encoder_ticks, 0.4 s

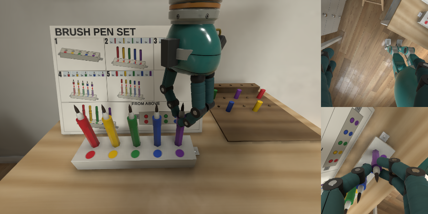R joints 73 57 -67 127 82 -89 -112, 335 -146 128, -1 0 -100, -96 -26 1, 8, tips 0 -12 145, 12 12 146, -12 13 146. L joints 6 129 23 107 -47 94 -60, 313 358 418, 0 -1 -100, 1 -100 1, 126, tips 0 75 145, 12 -74 147, -12 -74 147. Torso joints 486. Base. Head -24 37. Camera 188 -35 278, 73 -33 -60, -41 -91 0
2877,2701,1281,3488,2977,1035,776,8,0,-12,145,12,12,146,-12,13,146,2111,3518,2304,3271,1518,3114,1361,126,0,75,145,12,-74,147,-12,-74,147,486,0,0,2048,1775,2465

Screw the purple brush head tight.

2847,2695,1314,3490,2965,1010,1354,0,0,3,138,12,1,142,-12,1,141,2111,3518,2304,3270,1518,3114,1361,126,0,75,145,12,-74,147,-12,-74,147,486,0,0,2048,1775,2465
